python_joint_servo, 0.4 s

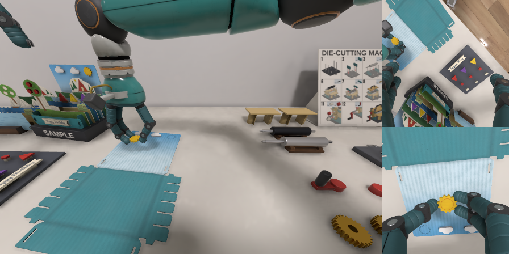R joints 90 19 -73 69 81 -86 3, 494 45 64, -1 -1 -100, 42 91 -1, 21, tips 0 -18 145, 12 19 147, -12 20 145. L joints 98 71 -65 107 105 -98 -6, 437 221 272, 0 0 -100, -42 91 0, 126, tips 0 75 145, 12 -74 147, -12 -74 147. Torso joints 472. Base. Head -15 30. Camera 195 -23 249, 84 -22 -50, -26 -97 0
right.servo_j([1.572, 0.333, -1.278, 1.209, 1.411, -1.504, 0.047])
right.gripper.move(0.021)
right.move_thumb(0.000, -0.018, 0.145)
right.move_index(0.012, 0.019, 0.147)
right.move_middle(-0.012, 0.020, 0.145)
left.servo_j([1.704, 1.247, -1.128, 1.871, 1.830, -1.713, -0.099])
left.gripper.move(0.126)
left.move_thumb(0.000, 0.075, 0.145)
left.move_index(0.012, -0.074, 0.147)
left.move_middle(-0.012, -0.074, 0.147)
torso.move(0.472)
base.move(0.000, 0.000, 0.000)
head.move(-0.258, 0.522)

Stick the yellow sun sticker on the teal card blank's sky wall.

right.servo_j([1.541, 0.401, -1.265, 1.164, 1.402, -1.495, 0.500])
right.gripper.move(0.006)
right.move_thumb(0.000, -0.014, 0.144)
right.move_index(0.012, 0.012, 0.144)
right.move_middle(-0.012, 0.019, 0.145)
